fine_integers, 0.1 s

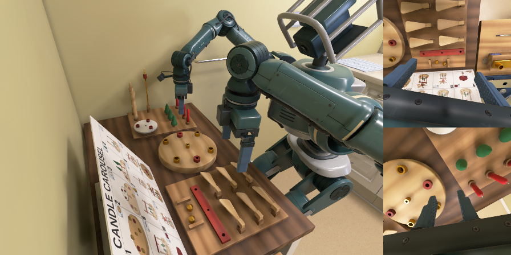R 476 -159 935, 0 0 -100, -14 -99 0, 39. L 400 280 1063, 0 0 -100, 0 100 0, 110. Base. Camera 563 660 1388, -13 -82 -55, -99 15 2
47551,-15922,93519,-31342,2142,53,3901,40021,28022,106258,27,-31405,-77,11000,0,0,0

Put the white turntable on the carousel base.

52066,-18442,92178,-31298,2965,9,3251,40016,28013,106292,22,-31404,-78,11000,-4,-21,0
